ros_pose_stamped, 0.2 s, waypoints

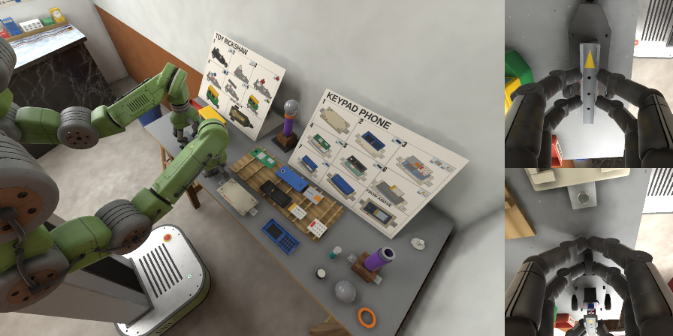R 439 -31 25, 0 31 -95, -100 1 0, 0, tips 18 -7 146, 18 6 146, -18 11 146, -18 -13 147. L 439 100 76, 0 0 -100, -100 0 0, 13, tips 18 15 146, 18 -14 146, -18 -14 146, -18 15 146. Base. Camera 255 -529 721, 35 47 -81, 79 -61 -1
right_pose: {position: {x: 0.4390, y: -0.0315, z: 0.0255}, orientation: {x: -0.696, y: 0.700, z: 0.111, w: 0.113}}
right_gripper: {position: 0.0000}
right_thumb: {thumb_x: 0.0184, thumb_y: -0.0072, thumb_z: 0.1461}
right_index: {index_x: 0.0184, index_y: 0.0058, index_z: 0.1461}
right_middle: {middle_x: -0.0184, middle_y: 0.0113, middle_z: 0.1464}
right_ring: {ring_x: -0.0184, ring_y: -0.0125, ring_z: 0.1465}
left_pose: {position: {x: 0.4391, y: 0.0998, z: 0.0762}, orientation: {x: -0.707, y: 0.708, z: 0.002, w: 0.001}}
left_gripper: {position: 0.0130}
left_thumb: {thumb_x: 0.0185, thumb_y: 0.0145, thumb_z: 0.1457}
left_index: {index_x: 0.0184, index_y: -0.0144, index_z: 0.1463}
left_middle: {middle_x: -0.0184, middle_y: -0.0142, middle_z: 0.1458}
left_ring: {ring_x: -0.0184, ring_y: 0.0148, ring_z: 0.1458}
base: {forward: 0.0000, left: 0.0000, turn_left: 0.000}

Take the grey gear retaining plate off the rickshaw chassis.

right_pose: {position: {x: 0.4387, y: -0.0316, z: 0.0241}, orientation: {x: -0.696, y: 0.701, z: 0.110, w: 0.112}}
right_thumb: {thumb_x: 0.0184, thumb_y: -0.0051, thumb_z: 0.1452}
right_index: {index_x: 0.0184, index_y: 0.0027, index_z: 0.1441}
right_middle: {middle_x: -0.0184, middle_y: 0.0052, middle_z: 0.1444}
right_ring: {ring_x: -0.0184, ring_y: -0.0072, ring_z: 0.1446}
left_pose: {position: {x: 0.4410, y: 0.1116, z: 0.0811}, orientation: {x: -0.706, y: 0.708, z: 0.002, w: 0.001}}
left_gripper: {position: 0.0006}
left_thumb: {thumb_x: 0.0184, thumb_y: -0.0164, thumb_z: 0.1274}
left_index: {index_x: 0.0184, index_y: 0.0300, index_z: 0.1156}
left_middle: {middle_x: -0.0184, middle_y: 0.0279, middle_z: 0.1168}
left_ring: {ring_x: -0.0184, ring_y: -0.0273, ring_z: 0.1168}
base: {forward: -0.0001, left: -0.0001, turn_left: 0.000}
